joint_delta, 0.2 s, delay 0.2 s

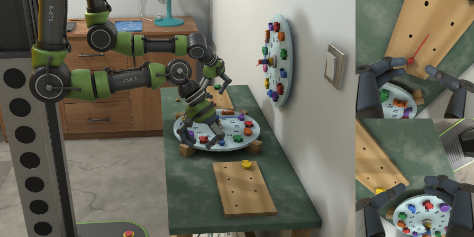R joints -8 -17 112 -26 -63 -138, 413 -219 87, 1 0 -100, -88 48 -1, 34, tips 0 -26 130, 12 25 131, -12 25 131. L joints -2 -2 91 -23 -50 -146, 525 241 49, 6 3 -100, 92 39 7, 35, tips 0 28 130, 12 -24 131, -12 -25 131. Torso joints 746. Base. Camera 277 -1315 728, 6 89 -44, 100 -7 -1

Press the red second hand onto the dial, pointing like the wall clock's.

R500500500500500500501t500499500i500501500m500500500 L501496501523516463489t500494498i500504499m500504499 B500500500
